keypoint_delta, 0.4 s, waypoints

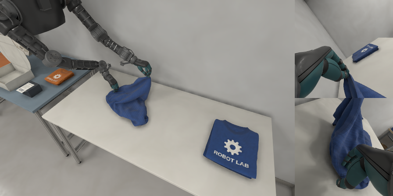R -287 907 1078, 0 100 1, 75 0 -66, 40, tips 15 19 124, 21 74 126, 4 74 125, -12 75 122. L 2 696 976, 45 86 -23, -78 51 38, 0, tips 16 -44 124, 22 -53 126, 4 -46 124, -13 -47 122. Base. Camera 1745, 0 69 73, 100 0 0

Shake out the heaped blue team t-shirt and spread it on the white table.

R500502500504501498497501504t500500500i500501500m500500500r500500500 L500500500501499501500500500t504463479i496527487m501507496r500500500 B500500500
